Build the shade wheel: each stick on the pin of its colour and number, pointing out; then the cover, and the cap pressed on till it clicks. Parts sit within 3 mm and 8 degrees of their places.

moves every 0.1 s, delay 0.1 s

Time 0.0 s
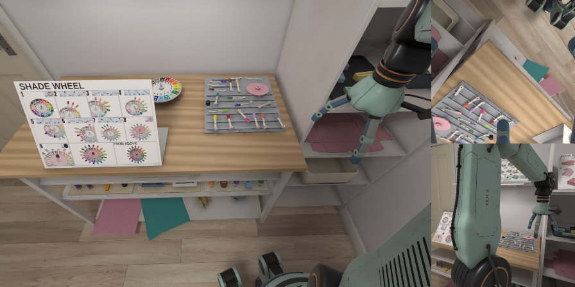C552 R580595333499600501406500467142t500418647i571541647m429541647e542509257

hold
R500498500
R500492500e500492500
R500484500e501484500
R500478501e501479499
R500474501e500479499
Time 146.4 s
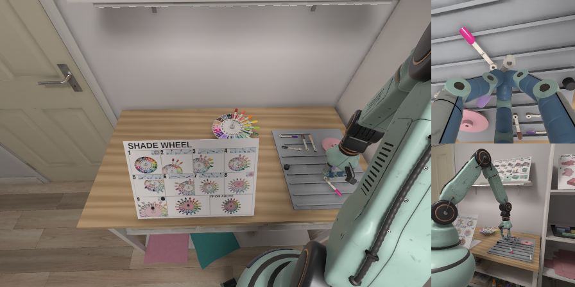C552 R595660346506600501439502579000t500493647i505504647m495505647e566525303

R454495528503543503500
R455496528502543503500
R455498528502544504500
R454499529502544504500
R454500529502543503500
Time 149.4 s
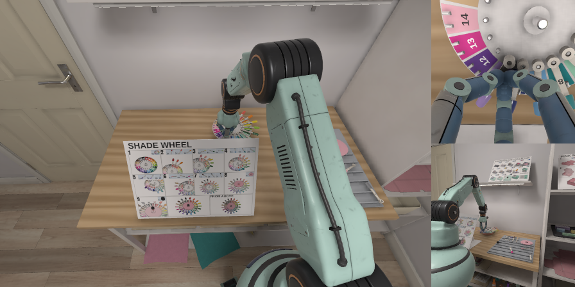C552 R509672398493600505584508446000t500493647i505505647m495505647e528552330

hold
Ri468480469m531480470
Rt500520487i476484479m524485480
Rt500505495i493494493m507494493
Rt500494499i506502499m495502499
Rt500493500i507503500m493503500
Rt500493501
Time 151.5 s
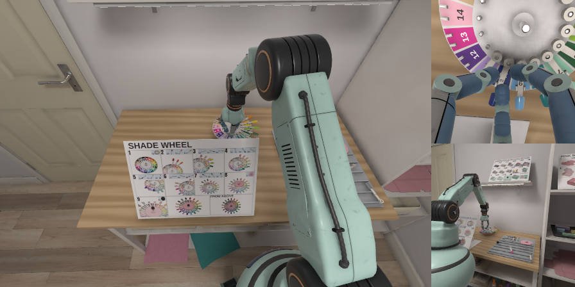C552 R518665399495600503595506469015t500485646i515508648m486507647e534549329

R551494507499456498500i499500499m500501500
R552496507499455498500
R552498507498456499500
R552500507498455499500
R551503507498455500500
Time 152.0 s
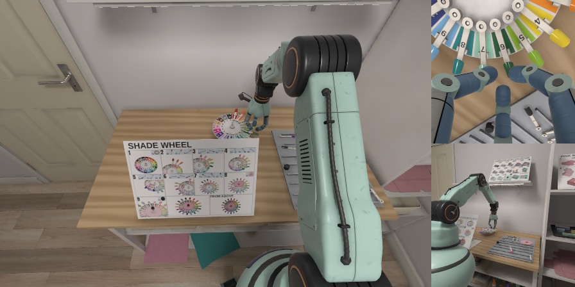C552 R546663403496600498587504549016t500484647i514508646m486508646e548552332

R551507506498456500500
R551511507498456500500
R548514507498458501500
R542519506498464501500
R532522504498473501500
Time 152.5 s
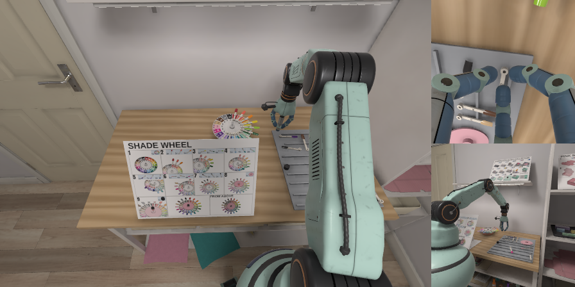C552 R574668406499600493523507597016t500484647i514508646m486508646e561564337

R519519502499483500500
R508514501500492500500
R502508501
hold
hold
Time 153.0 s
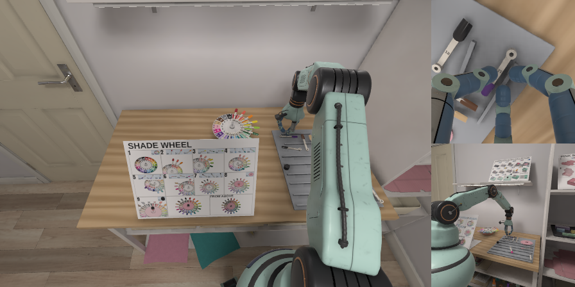C552 R581676407500600491501509600016t500484647i514508646m486508646e564571339

hold
R496499499502505499500t500499500i501500500m499500500
R493500498503511499500
R489503497505519499500
R486505497507524500500
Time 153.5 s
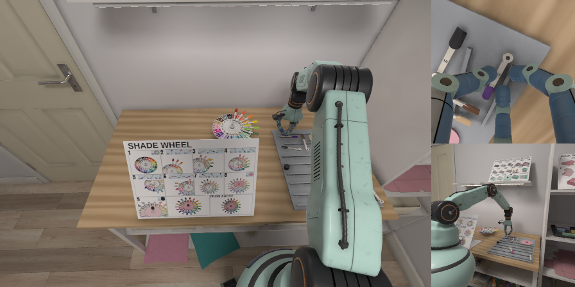C552 R578677406500600497523503597017t500483647i515508646m485508646e563567338

R489506498505518500500
R495507499502509500500
R499508500
R500507500
R500504500
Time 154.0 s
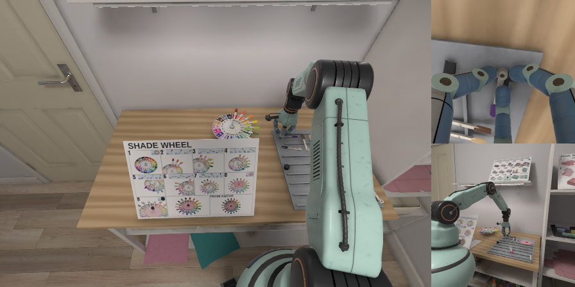C552 R575681406500600500535500594018t500483647i515508646m485508646e561565338

R500502500
hold
Rt500505500i496498500m504498500
hold
Rt500505500i496498500m504498500
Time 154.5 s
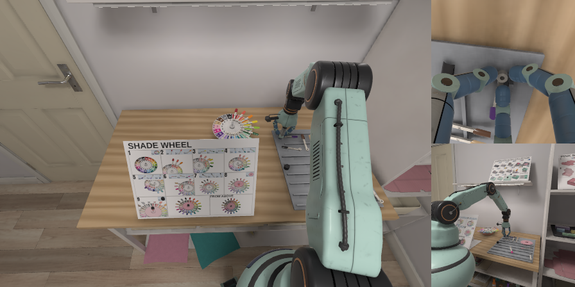C552 R575681406500600500535500594012t500487647i513507647m488507647e561566338

Rt500505500i496498500m505498500
Rt500505500i496498500m504498500
Rt500505500i496498500m505497500
Rt500499500m500500499
Rt500503498i496498497m505497497
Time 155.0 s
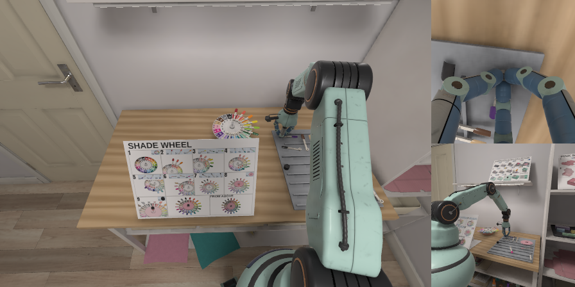C552 R575681406500600500535500594002t500491647i508504646m492505646e561565338

Rt500506496i493496495m508495495
Rm507496496
Rt500506497i494496496m507496496
Rt500506497i493496496m508495495
Rt500507497i491495495m509494495
Rm510494494
hold
R500501497t500499500i501500500m500499500
R500501494t500502499i496498498m504497498
R500501492t500505497i492495495m508495495
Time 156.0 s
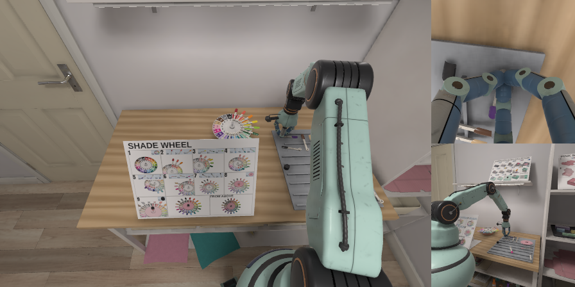C552 R576681405500600501535500594000t500493646i508505646m493505646e561564337

R500501492t500507496i490494494m510494494
hold
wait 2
Rt500505497i492495495m508495495
Rt500500499i497498498m502498498
Rt500493501i503502500m496502500
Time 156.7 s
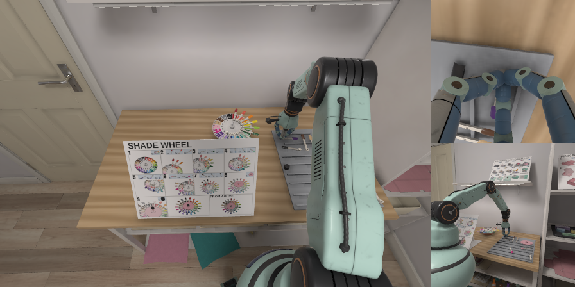C552 R576681403500600500535500594000t500493645i507504646m493504646e561563337

Rt500492501i506503501m494503501
R500500500
Ri505503502m496502501
R500497500i502501501
R500494500
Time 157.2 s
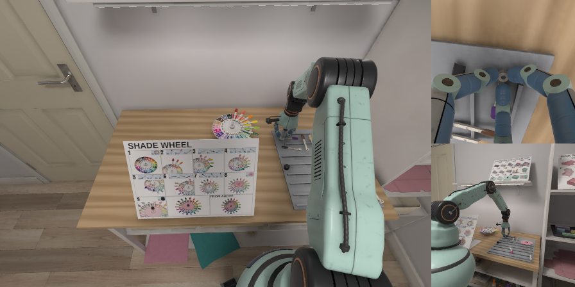C552 R575680403500600500535500594014t500485646i513507647m487507646e561563336

R500490500500499500500t500499500i501501500m499501500
R502487500500497500500
R506488501499489500500
R512493503498478500500
R514499504498476500500
